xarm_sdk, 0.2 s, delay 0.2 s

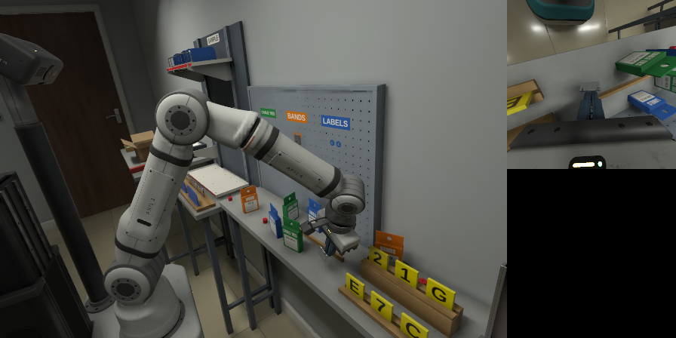R 541 -105 51, 6 39 -92, -1 92 39, 2. Base. Camera 170 -624 543, 32 88 -35, 92 -38 -13
arm.set_servo_cartesian([540.9, -105.5, 51.3, 157.0, 3.3, 179.2])
arm.set_gripper_position(15)
base.move(0.0, 0.0, 0.0)

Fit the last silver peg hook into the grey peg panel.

arm.set_servo_cartesian([525.1, -83.1, 61.2, 147.4, 30.4, 198.0])
arm.set_gripper_position(0)
base.move(0.1, 0.0, 0.0)
